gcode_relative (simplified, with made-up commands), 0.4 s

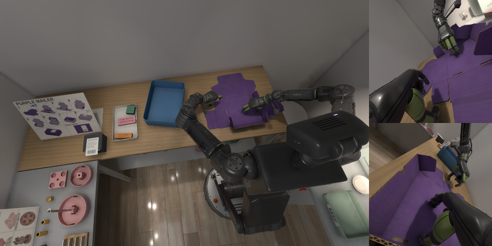R 469 -110 17, 6 1 -100, 13 99 1, 75, tips 15 0 124, 24 90 125, 6 91 125, -10 41 65, -21 40 58. L 570 125 30, 13 -36 -92, -31 87 -38, 39, tips 15 -10 116, 15 -85 116, 6 -44 74, -10 -40 66, -22 -39 59. Base. Camera -62 403 1130, 41 -3 -91, -14 -99 -3

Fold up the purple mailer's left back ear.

T1 G91 G1 X-0.4 Y0.0 Z0.2 A0.0 B0.0 C0.0 S73.8
T2 G91 G1 X0.3 Y-0.9 Z-13.9
